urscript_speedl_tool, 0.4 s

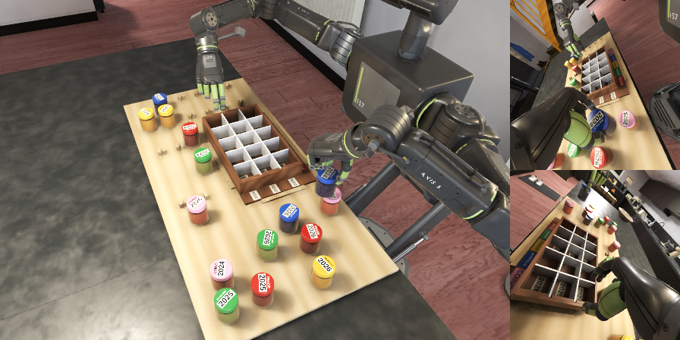R -108 635 937, 2 100 -7, 16 -7 -99, 49, tips 15 15 125, 24 79 126, 7 80 125, -10 41 65, -22 40 58. L 163 583 581, 0 100 0, 65 0 -76, 25, tips 15 -19 124, 15 -74 125, 6 -44 64, -10 -41 57, -22 -41 52. Base. Camera 759, 0 70 71, 100 0 0

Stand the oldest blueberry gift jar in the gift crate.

speedl(in_tool([-0.170, -0.104, 0.002, 0.06, -0.04, 0.70]), a=5) # right
rq_move(98) # right
set_thumb([0.000, 0.000, 0.000]) # right
set_index([0.000, 0.000, 0.000]) # right
set_middle([0.000, 0.000, 0.000]) # right
set_ring([0.000, -0.003, 0.002]) # right
set_little([0.002, -0.001, 0.004]) # right
speedl(in_tool([-0.008, -0.232, 0.000, 0.00, -0.01, -0.03]), a=5) # left
rq_move(228) # left
set_thumb([0.000, 0.000, 0.000]) # left
set_index([0.000, 0.000, 0.000]) # left
set_middle([0.000, -0.003, -0.001]) # left
set_ring([-0.002, -0.002, -0.002]) # left
set_little([-0.001, -0.002, -0.002]) # left
set_base([0.000, 0.000, 0.000])
